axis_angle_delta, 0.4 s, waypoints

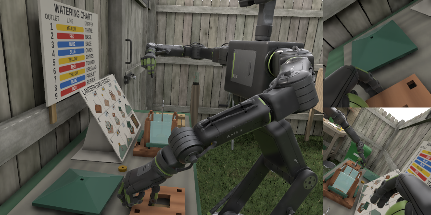R 406 -368 1094, 7 47 -88, 35 81 47, 26, tips 15 26 124, 24 67 125, 6 67 125, -10 40 66, -21 39 60. L 606 377 857, -5 -15 -99, -94 33 0, 37, tips 15 -19 125, 24 -71 126, 6 -72 126, -10 -40 66, -21 -39 60. Base. Camera 722 936 1271, -27 -93 -26, -96 27 4

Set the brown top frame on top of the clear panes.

right position: 0.0 0.0 0.0; thumb: 0.0 -0.1 0.0; index: 0.0 0.1 0.0; middle: 0.0 0.0 0.0; ring: 0.0 0.0 0.0; little: 0.0 0.0 0.0
left position: 0.0 0.0 0.0; rotation: 0.43 -0.01 -0.90 0.8; gripper: 2.0; thumb: 0.2 -2.8 -0.7; index: -0.1 1.3 -0.3; middle: 0.0 1.2 -0.5; ring: 0.0 0.0 -0.3; little: 0.1 0.0 -0.3
base: 0.0 -0.1 0.0
